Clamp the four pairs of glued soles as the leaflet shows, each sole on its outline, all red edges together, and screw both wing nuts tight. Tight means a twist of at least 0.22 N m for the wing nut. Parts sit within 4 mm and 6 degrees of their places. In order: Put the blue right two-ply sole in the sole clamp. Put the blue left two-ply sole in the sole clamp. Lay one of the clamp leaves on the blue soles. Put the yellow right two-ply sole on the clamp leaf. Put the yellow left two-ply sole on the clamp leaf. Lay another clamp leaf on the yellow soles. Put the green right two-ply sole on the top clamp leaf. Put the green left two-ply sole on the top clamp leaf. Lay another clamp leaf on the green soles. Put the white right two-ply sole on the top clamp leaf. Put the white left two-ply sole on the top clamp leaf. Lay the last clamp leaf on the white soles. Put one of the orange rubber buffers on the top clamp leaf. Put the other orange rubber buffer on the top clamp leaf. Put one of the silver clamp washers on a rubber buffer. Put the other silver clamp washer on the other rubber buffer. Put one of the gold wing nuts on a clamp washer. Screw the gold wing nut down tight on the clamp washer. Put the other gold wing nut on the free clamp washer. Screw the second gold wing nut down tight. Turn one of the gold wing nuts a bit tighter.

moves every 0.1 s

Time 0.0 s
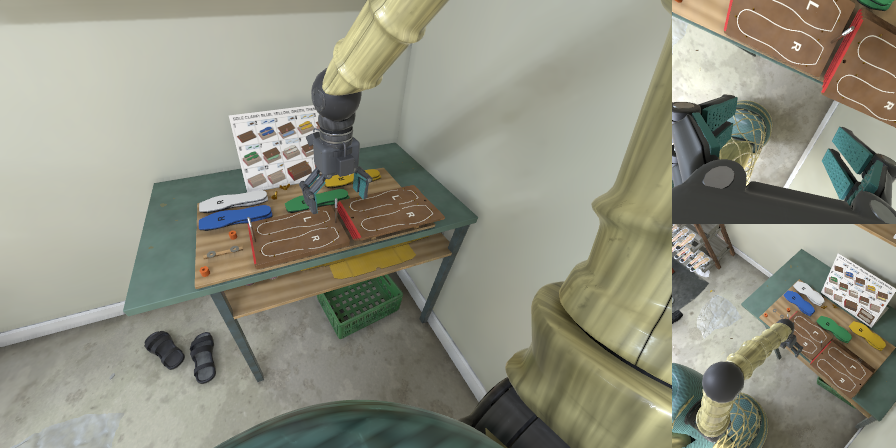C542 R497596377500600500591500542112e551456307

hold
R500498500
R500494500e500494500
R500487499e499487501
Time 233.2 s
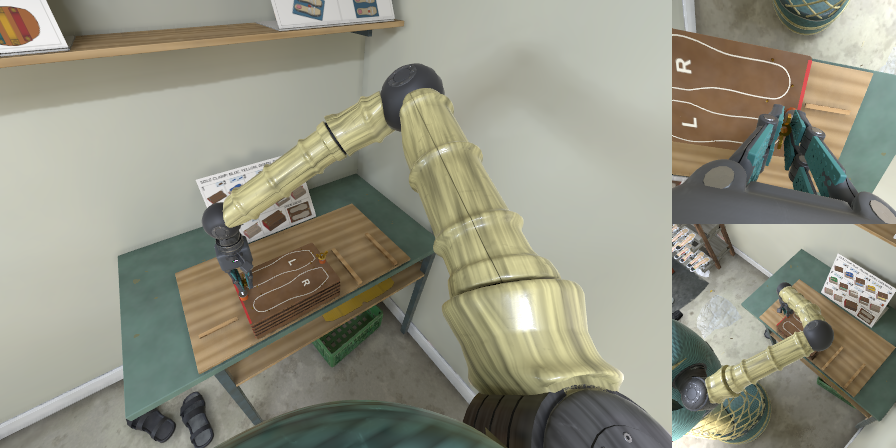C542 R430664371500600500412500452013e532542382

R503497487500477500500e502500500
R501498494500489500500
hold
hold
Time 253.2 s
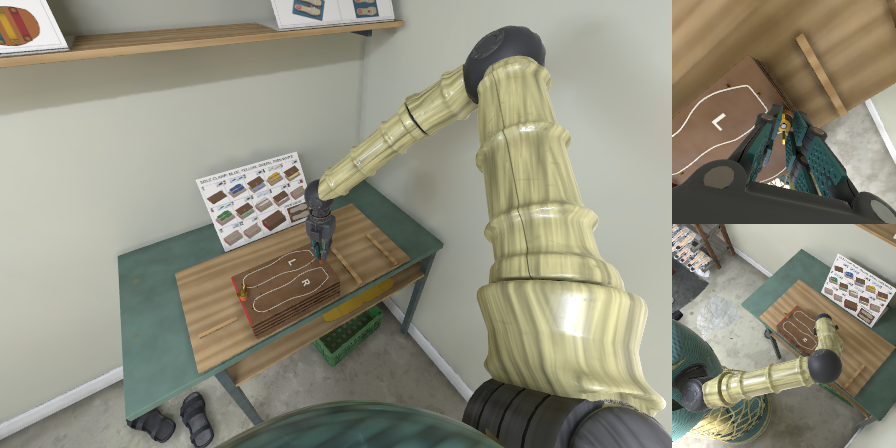C542 R486671407500600500592500460016e565528376

R500499500500513499500
R500499500500510500500
R500499500500509500500
R500499500500509500500e498498500
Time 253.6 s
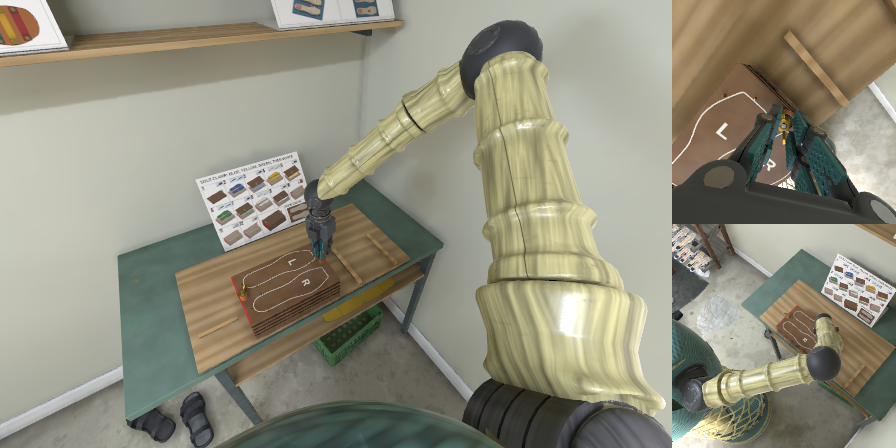C542 R486671407500600500585500447017e563526376

R500499500500510500500
R500500500500510500500
R500500500500509500500
R500499500500509499500e498498499
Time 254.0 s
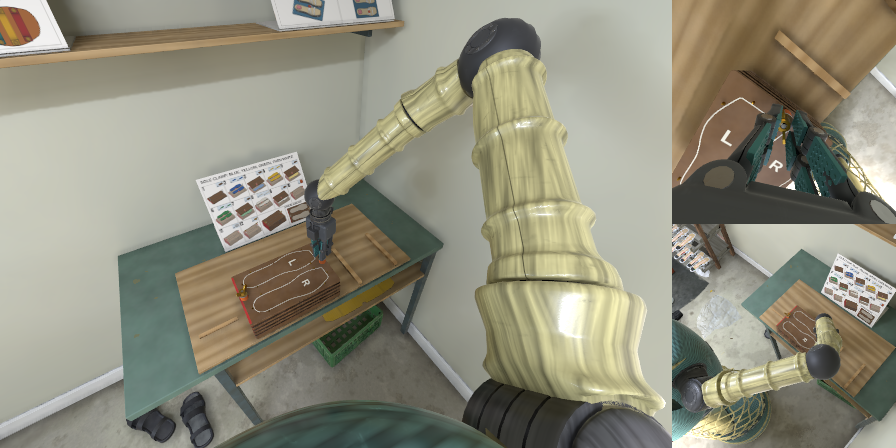C542 R486672407500600500577500436017e562526376

R500499500500510499500
R500500500500510500500
R500500500500511500500
R500500500500517500500
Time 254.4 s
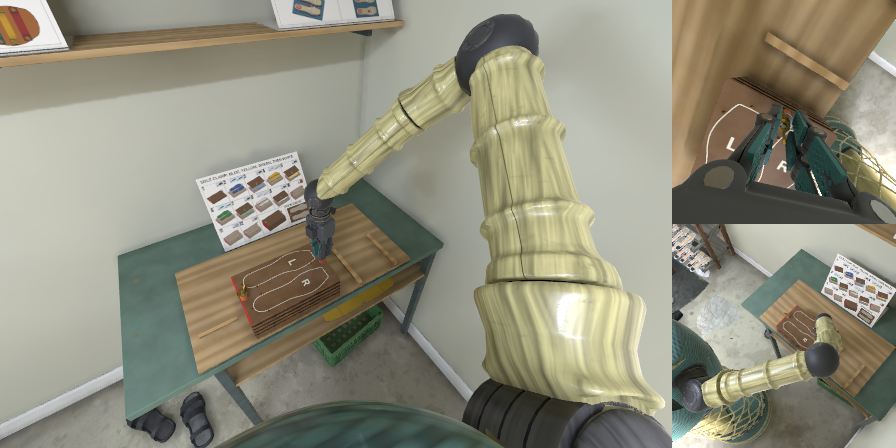C542 R486671407500600500566500424017e560524375

R500500500500524500500e491492498
R500499500500527500500e490492498
R500499500500528500500e488490497
R500499500500528499500e486491497
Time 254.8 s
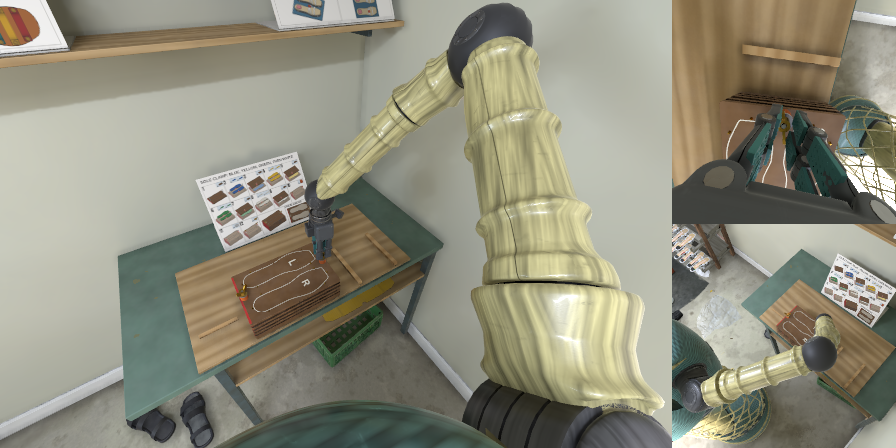C542 R486671407500600499531500405018e556521374

R499499500500526499500
R500500500500500500500
hold
R500500500
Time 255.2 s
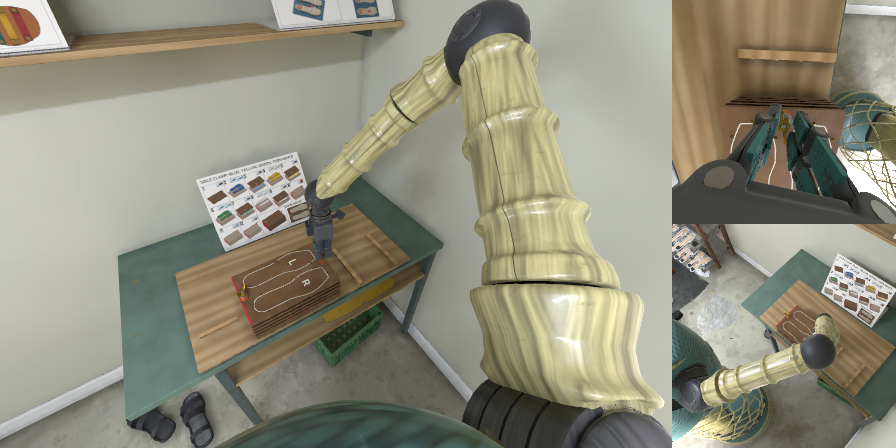C542 R486671407500600499528499404019e555520374

hold
hold
R499499500500501500510
R499495500500495500500e506501500
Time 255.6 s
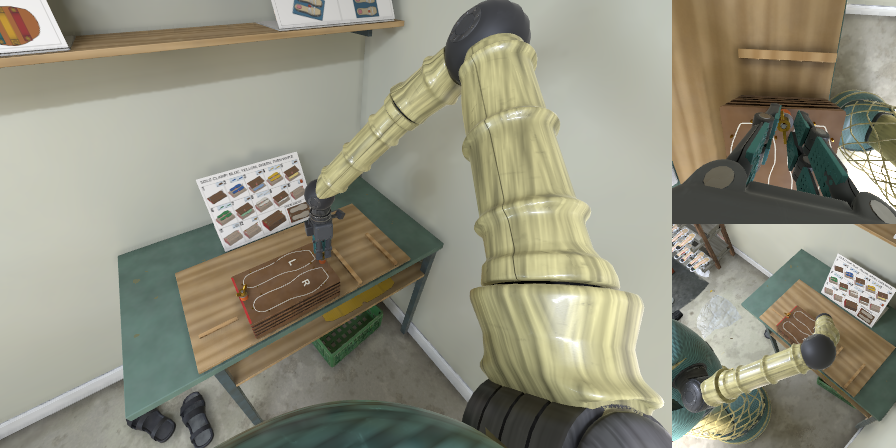C542 R486671407500600499529499404027e555520374

R499488500501489500540e511497498
R500478499501487500540e514491494
R500470498500488500538e517487491
R502464494500492500500e519482488
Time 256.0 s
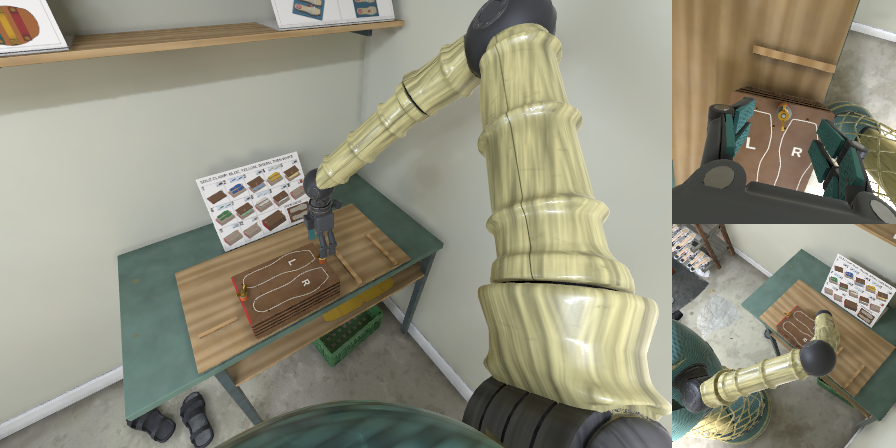C542 R486661406500600500546500411079e561517372

R506462488e521477484
R512461480e524473480
R516461474e527472477
R517462473e528474476
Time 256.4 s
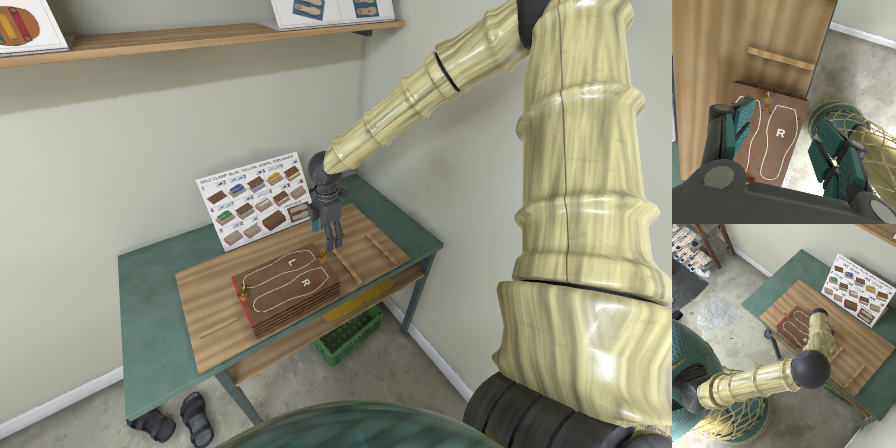C542 R492644397499600501547501412079e571505363

R516466474e527478476
R512475480e520484482
R507484488e512491489
R503493495e505496495
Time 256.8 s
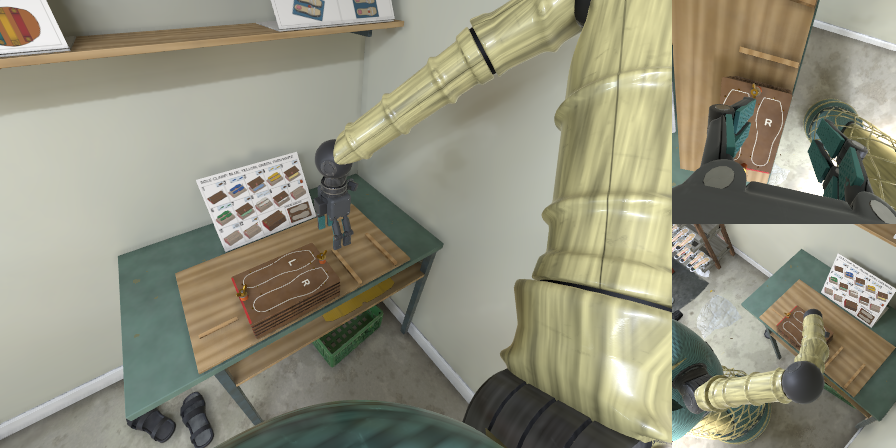C542 R496634390500600500547501412079e580498354

Re501500499
hold
hold
hold
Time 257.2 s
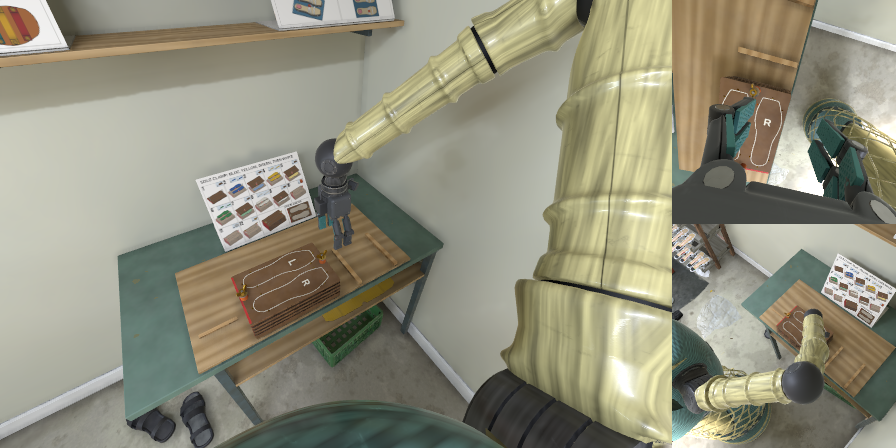C542 R496634390500600500547500412079e580498354

hold
hold
hold
hold
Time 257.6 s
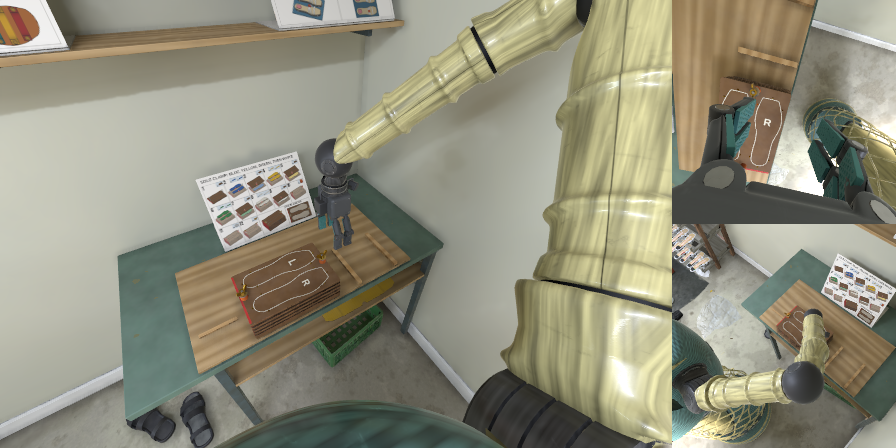C542 R496634390500600500547500412079e580498354

hold
hold
hold
hold
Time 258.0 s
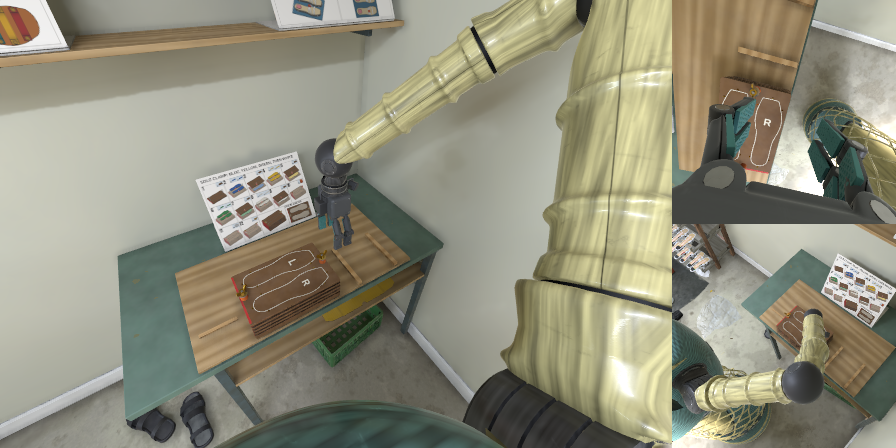C542 R496634390500600500547500412079e580498354

done
